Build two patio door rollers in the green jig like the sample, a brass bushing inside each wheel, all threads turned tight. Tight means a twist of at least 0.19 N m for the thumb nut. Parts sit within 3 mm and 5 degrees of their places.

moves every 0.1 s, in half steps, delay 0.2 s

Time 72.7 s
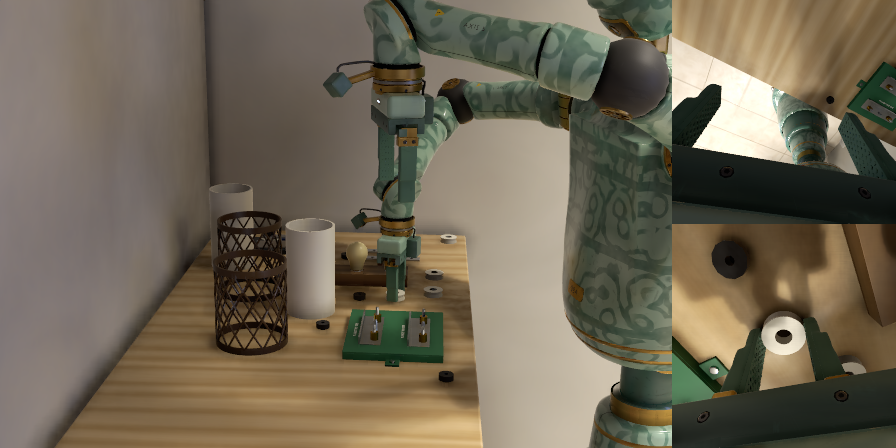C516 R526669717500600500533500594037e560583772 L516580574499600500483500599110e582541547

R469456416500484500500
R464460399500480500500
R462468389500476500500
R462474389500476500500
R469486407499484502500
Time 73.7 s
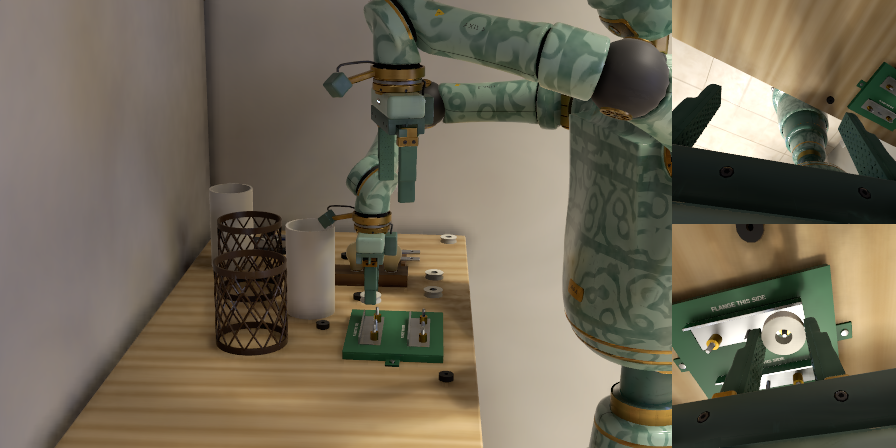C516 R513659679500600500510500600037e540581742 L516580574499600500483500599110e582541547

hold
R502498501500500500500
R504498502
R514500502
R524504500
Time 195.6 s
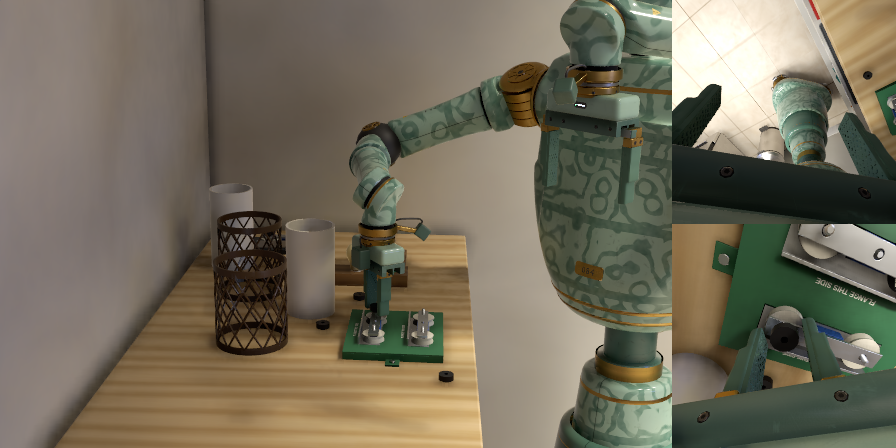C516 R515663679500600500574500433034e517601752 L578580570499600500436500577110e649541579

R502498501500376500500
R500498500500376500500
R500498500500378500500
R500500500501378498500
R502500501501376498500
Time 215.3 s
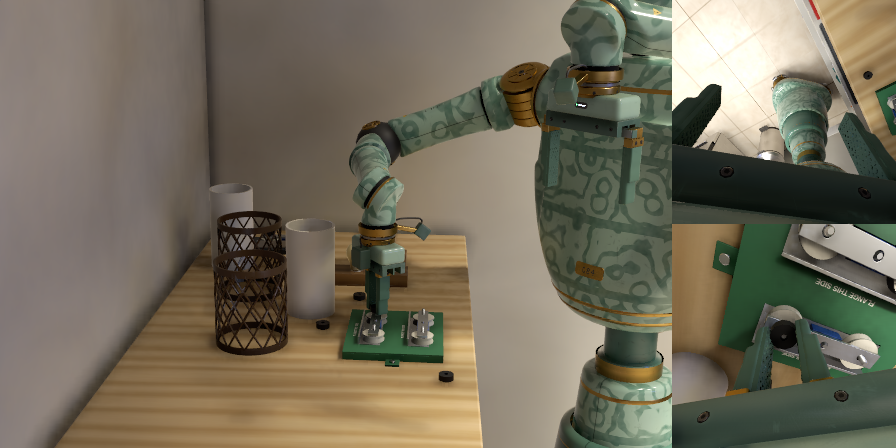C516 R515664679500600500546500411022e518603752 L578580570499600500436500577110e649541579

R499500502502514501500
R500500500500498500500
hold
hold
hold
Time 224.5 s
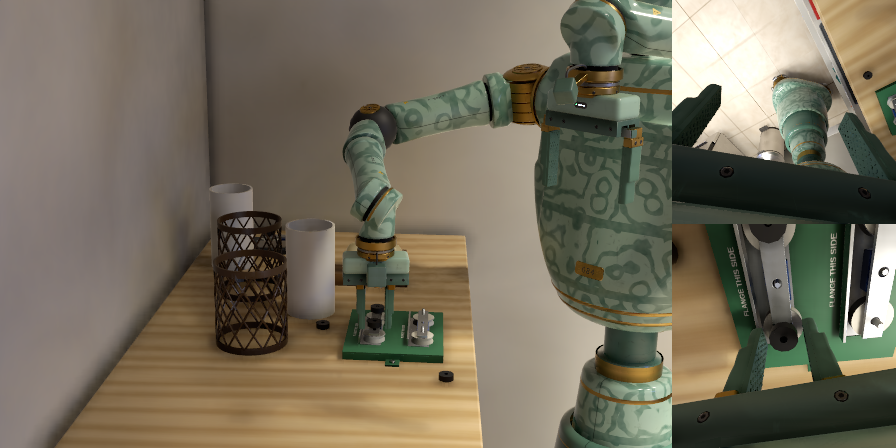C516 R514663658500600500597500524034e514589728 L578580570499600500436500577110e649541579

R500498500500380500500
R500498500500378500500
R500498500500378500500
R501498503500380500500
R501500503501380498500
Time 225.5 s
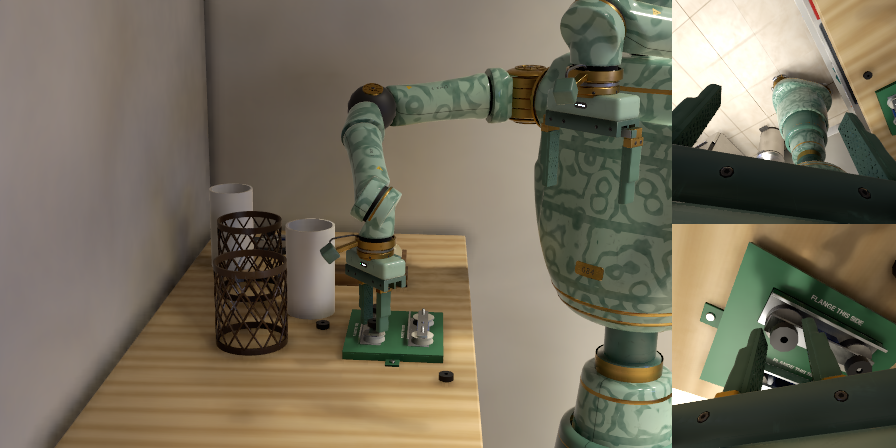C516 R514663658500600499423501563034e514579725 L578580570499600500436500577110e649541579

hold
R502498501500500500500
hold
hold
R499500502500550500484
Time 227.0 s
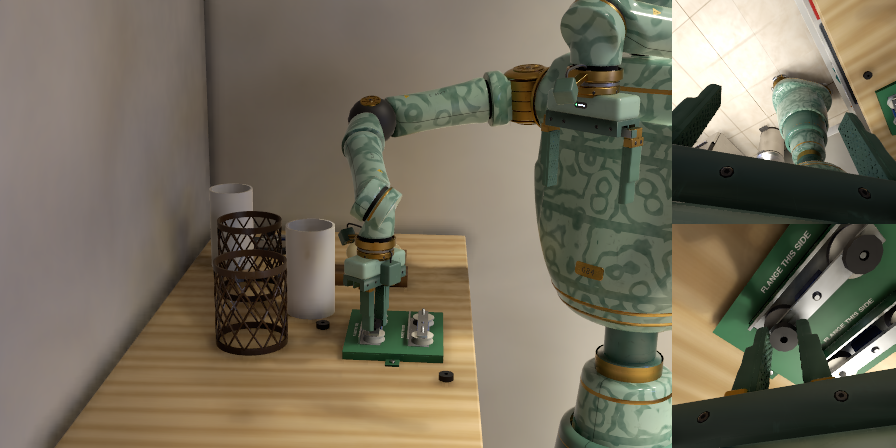C516 R514663659500600500582500557024e514587728 L578580570499600500436500577110e649541579

R502504501500624500500
R502504501500624500500
R502504501500618500500
R502504501500590500500
R502504501500562500500
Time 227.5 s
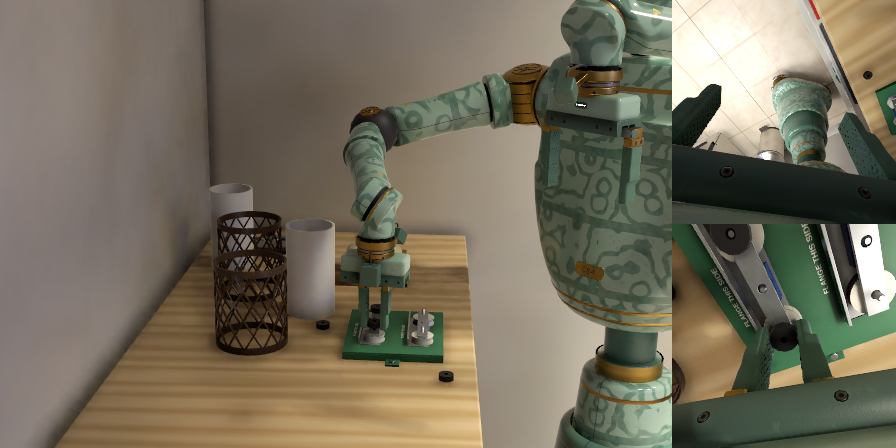C516 R514663659500600500584500445024e515593729 L578580570499600500436500577110e649541579

R502504501500546500500
R500504500500542500500
R502504501500540500500
R502504501500546500500
R502504501500574500500
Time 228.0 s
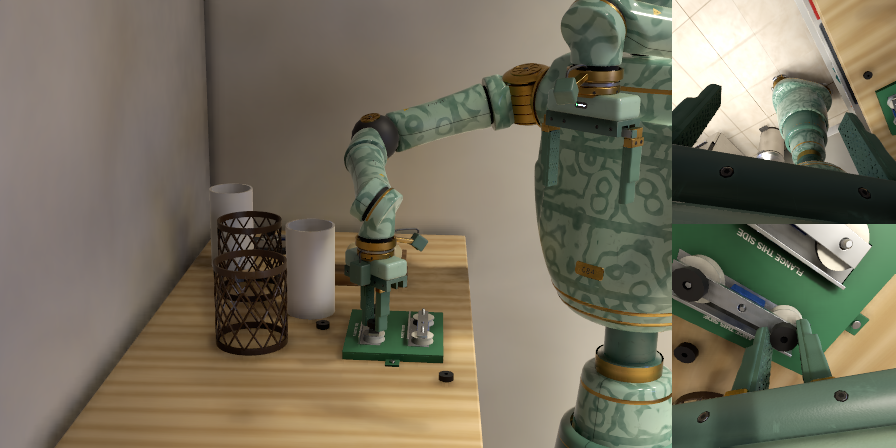C516 R514663659500600500557500418024e515595730 L578580570499600500436500577110e649541579

R502504501500604500500
R502504501500620500500
R502504501500624500500e512536503
R502504501500624500500
R502504501500624500500e510526502
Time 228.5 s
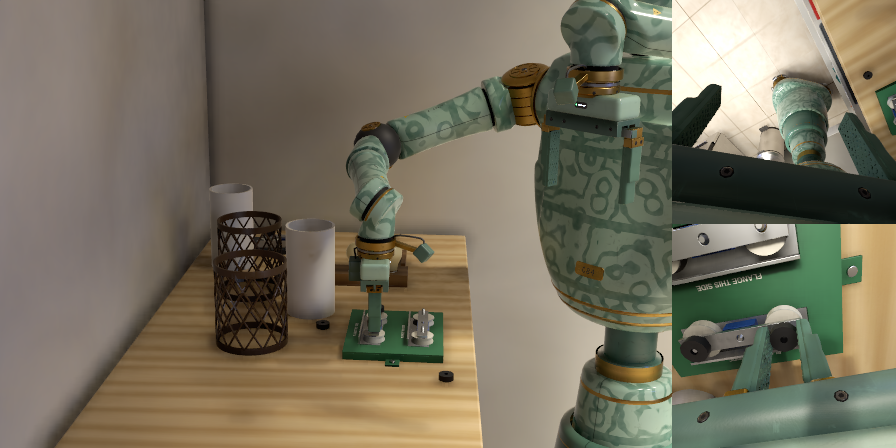C516 R514663658500600500473500404024e517601731 L578580570499600500436500577110e649541579

R502504501500624500500e506514501
R502504501500620500500e502506501
R502504501500592500500
R502504501500560500500
R502504501500544500500
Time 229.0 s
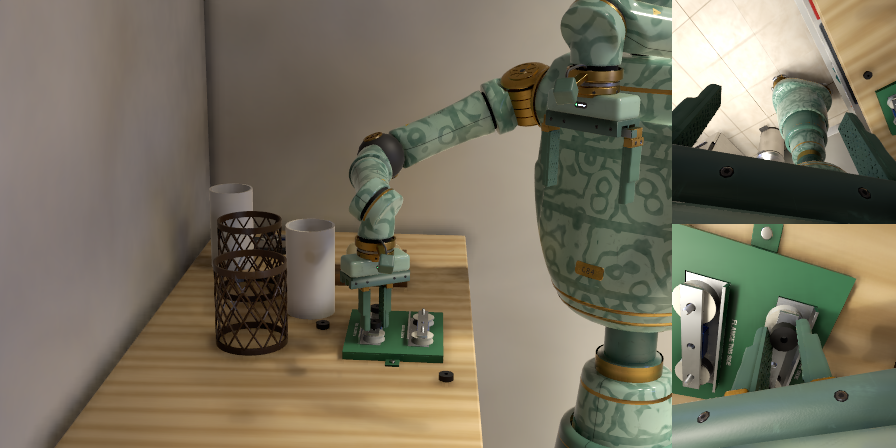C516 R513663658500600500402500478024e518605731 L578580570499600500436500577110e649541579

R502504501500542500500
R502504501500542500500
R502504501500538500500
R502504501500524500500
R502504501500500500510
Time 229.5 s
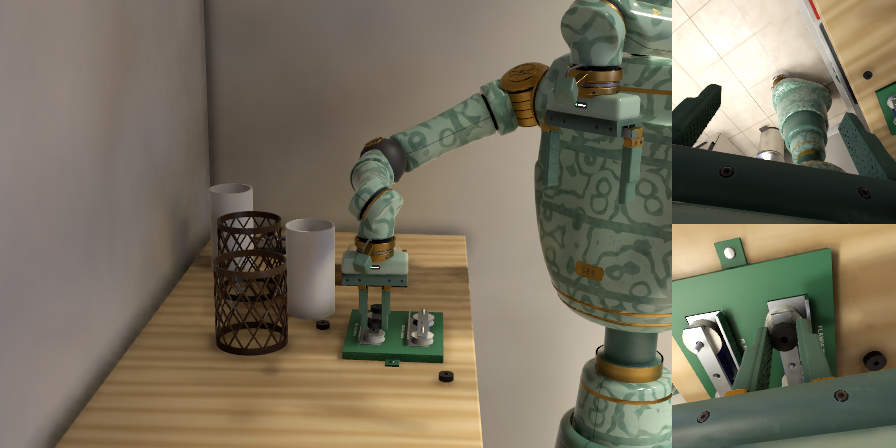C516 R513663658500600500401500512024e519607731 L578580570499600500436500577110e649541579

R502502501500450500500
R502500501500404500500
R500496500500380500500
R500496500500376500500
R500498500500376500500
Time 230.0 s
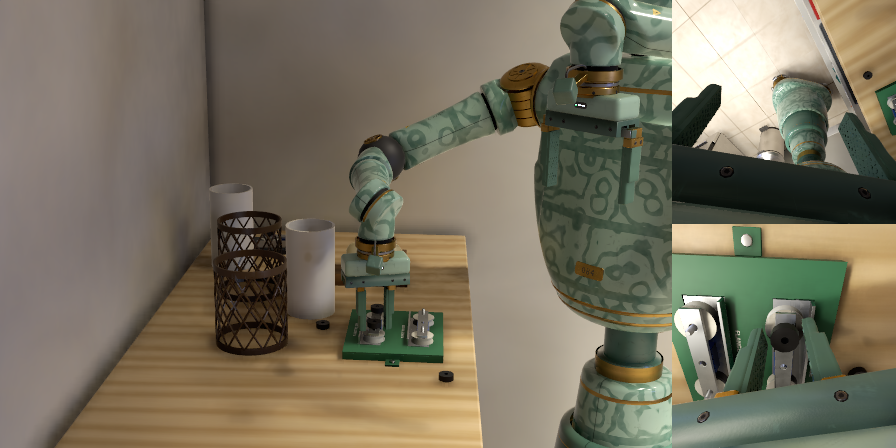C516 R514663658500600500408500461034e518604731 L578580570499600500436500577110e649541579

R500498500500376500500
R500498500500376500500
R502498501500376500500
R502498501500376500500
R500498500500374500500
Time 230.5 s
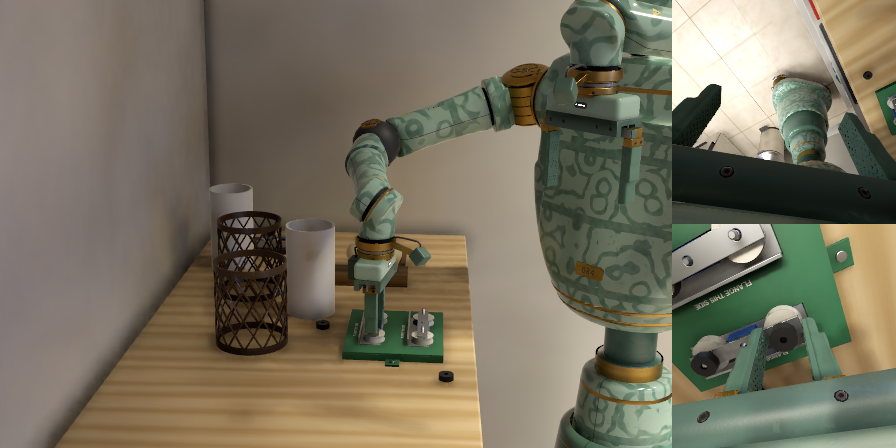C516 R514663658500600500506500400034e516596730 L578580570499600500436500577110e649541579

R500498500501374498500
R502500501501376498500
R502500501500376500500
R500498500498376499500
R500498500500376500500
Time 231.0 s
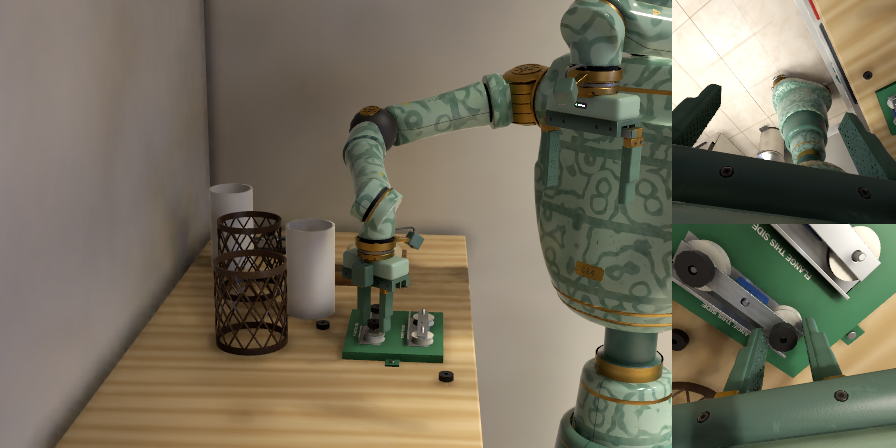C516 R514663658500600500592500462034e514590729 L578580570499600500436500577110e648541579

R499498502500376500500
R500498500500376500500
R500498500500376500500
R502500501500376500500
R500498500500376500500
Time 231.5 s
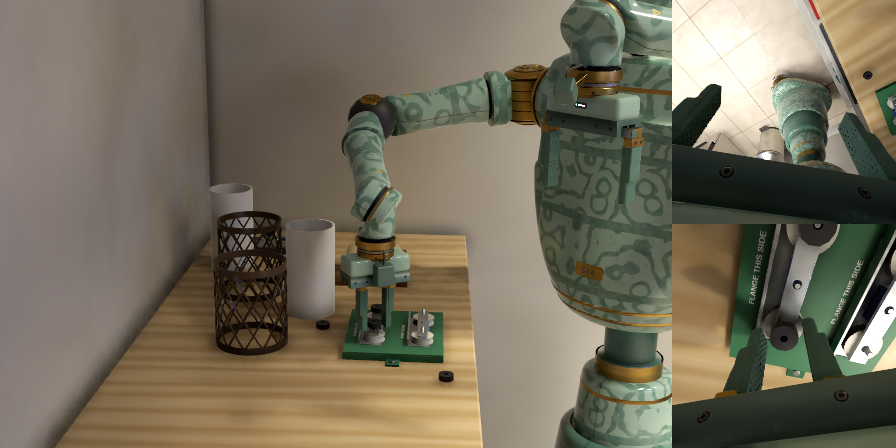C516 R514663658500600500582500558034e514584727 L578580570499600500436500577110e649541579

R502498501501376498500
R500498500500376500500
R500500500500376500500
R502500501502376501500
R502498501502376501500
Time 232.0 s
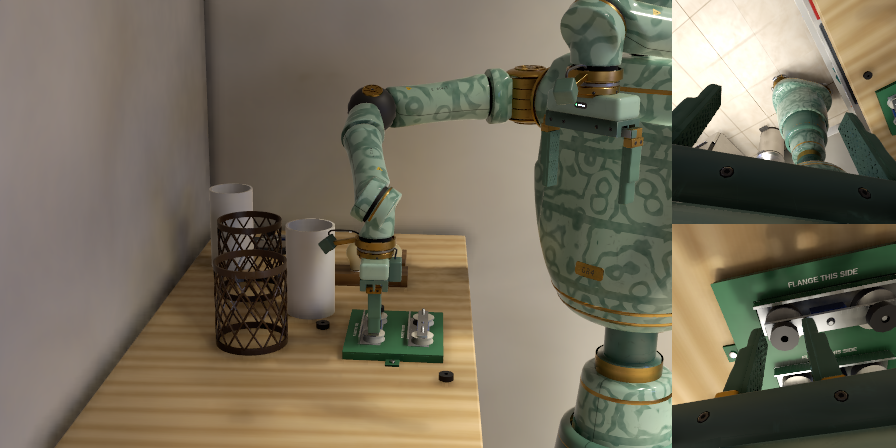C516 R514663658500600499484501599034e513580725 L578580570499600500436500577110e648541579

R499498502500384500500
R499500502500426500500
R500500500500470500500
hold
R502498501
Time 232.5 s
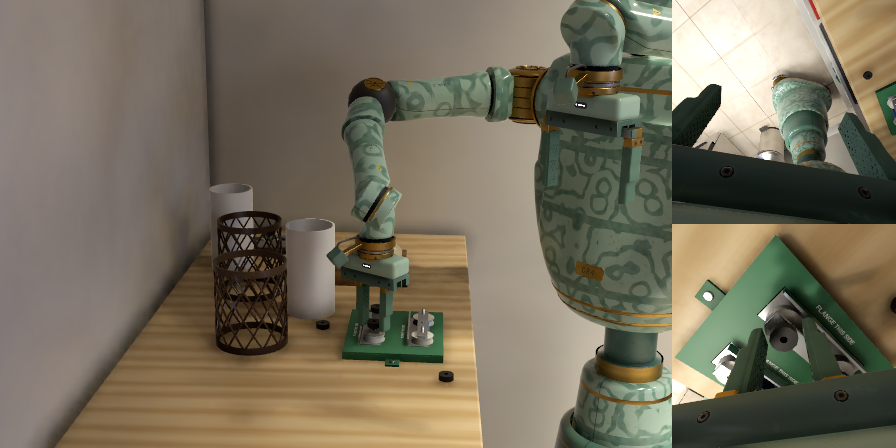C516 R514663659500600500419500559034e514577724 L578580570499600500436500577110e649541579

hold
R502498501500508500484
R500500500500550500500
R500502500500596500500
R501502503500620500500
R501502503500624500500
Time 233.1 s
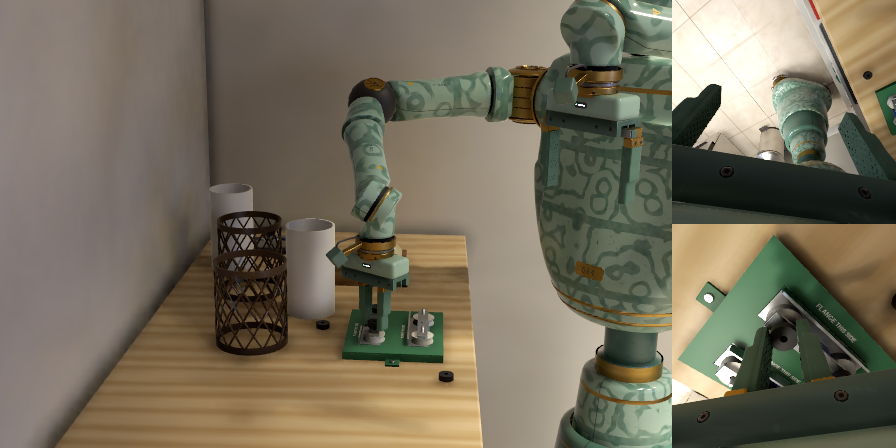C516 R514663658500600500443500582024e514578724 L578580570499600500436500577110e648541579

R501502503500626500493
R502502501500620500504
R502502501500594500500
R502502501500562500500
R502502501500546500500
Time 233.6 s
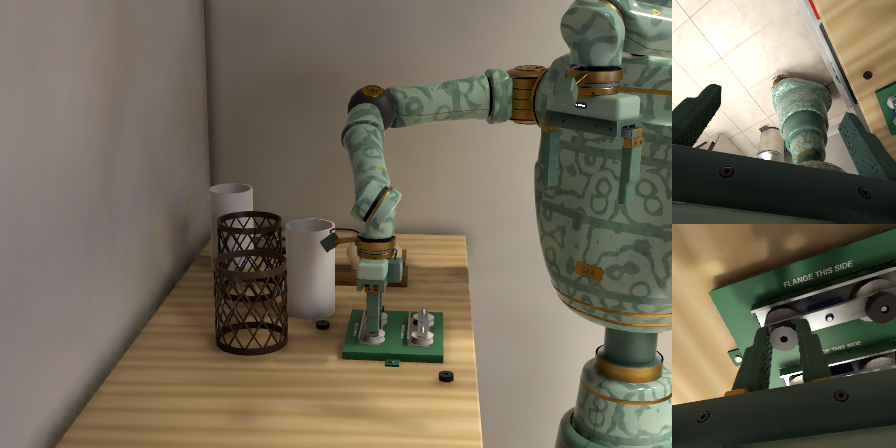C516 R514663658500600500535500594024e513582726 L578580570499600500436500577110e648541579

R502502501500542500500
R502502501500542500500
R502502501500548500500
R502502501500574500500
R502502501500604500500
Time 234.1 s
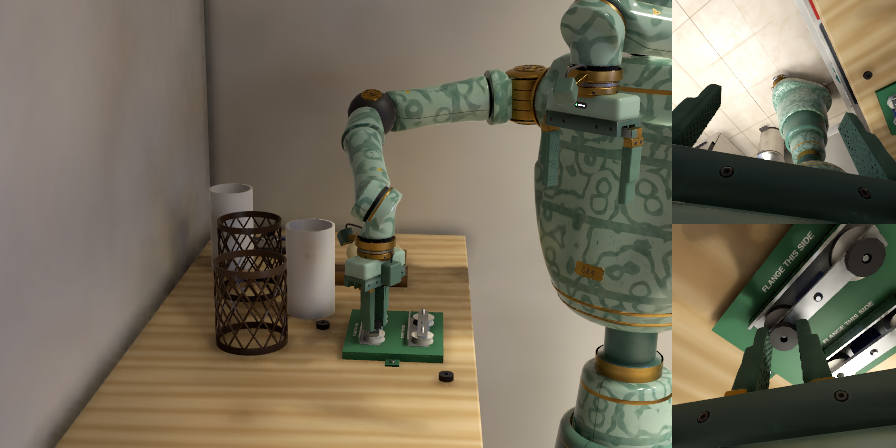C516 R514663658500600500573500568024e514583727 L578580570499600500436500577110e648541579

R502502501500622500500
R502502501500626500500
R502502501500626500500
R501502503500624500500
R501504503500626500500
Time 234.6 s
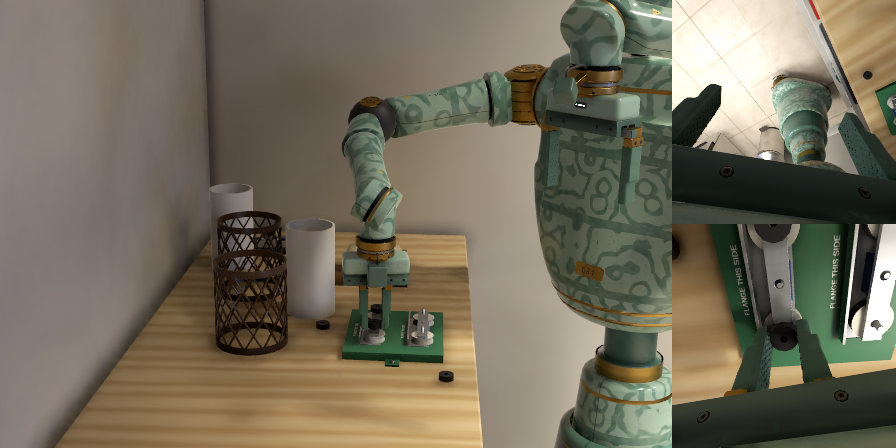C516 R514663658500600500599500483024e514588728 L578580570499600500436500577110e649541579

R501504503500620500500
R502504501500592500500
R502504501500564500500
R502504501500546500500
R501504503500542500500
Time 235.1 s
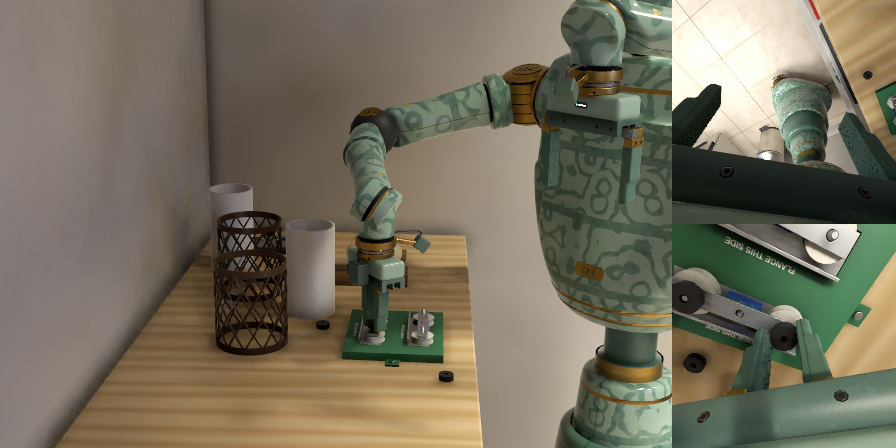C516 R514663658500600500539500408024e515593729 L578580570499600500436500577110e649541579

R501504503500542500500
R501504503500548500500
R501504503500574500500
R501504503500604500500
R501504503500622500500
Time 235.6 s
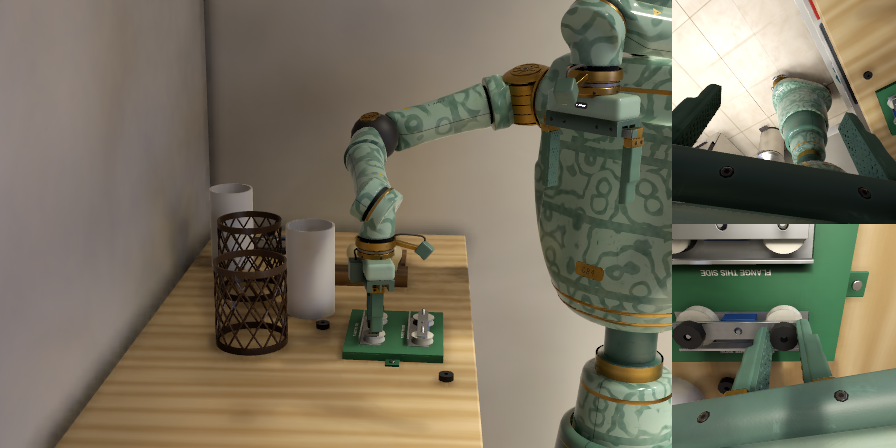C516 R514663658500600500502500400024e515595730 L578580570499600500436500577110e649541579

R502504501500626500500
R502504501500626500500
R502504501500626500500
R501504503500626500500
R501504503500618500500
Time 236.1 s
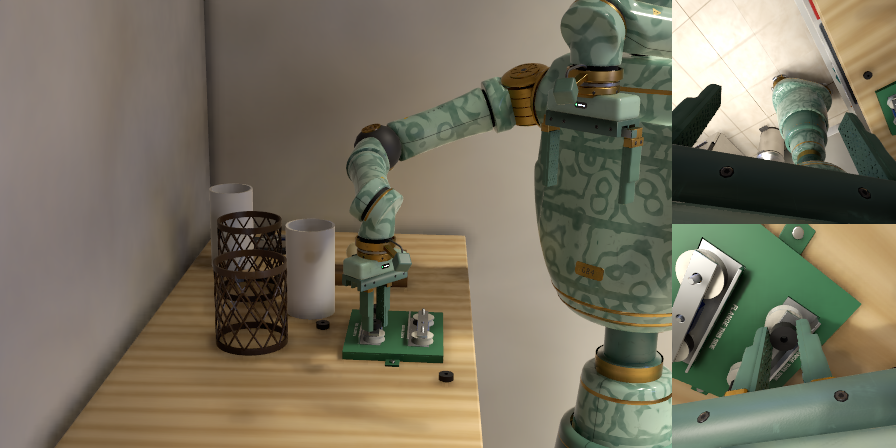C516 R514663658500600500408500461024e517602731 L578580570499600500436500577110e648541579

R501504503500576500500
R502504501500522500510
R502502501500456500500
R502502501500406500500
R499496502500380500500
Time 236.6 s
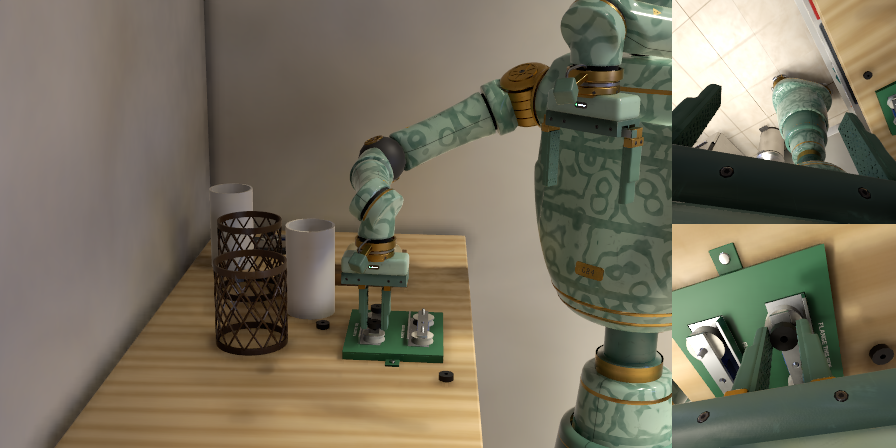C516 R514664658500600500401500510034e519605731 L578580570499600500436500577110e648541579

R499496502500376500500
R500496500500376500500
R500498500500376500500
R500498500500376500500
R500498500500376500500
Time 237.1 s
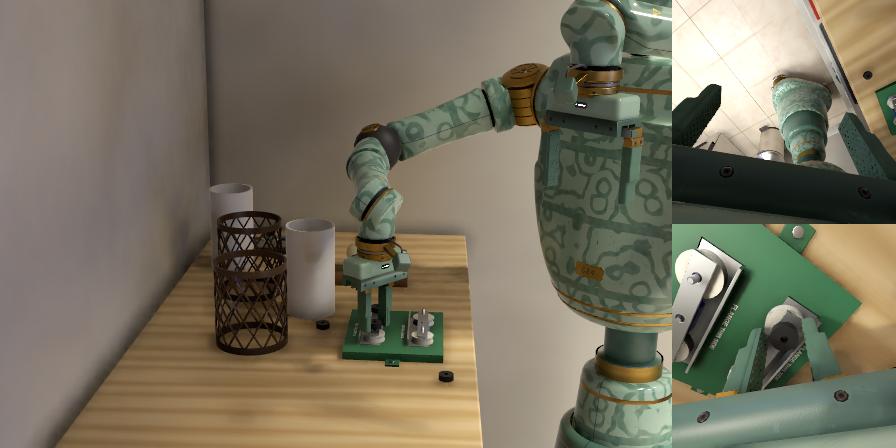C516 R514663659500600500452500412034e516598730 L578580570499600500436500577110e649541579

R500498500500376500500
R502500501500376500500
R502500501500376500500
R500498500500376500500
R500498500500376500500
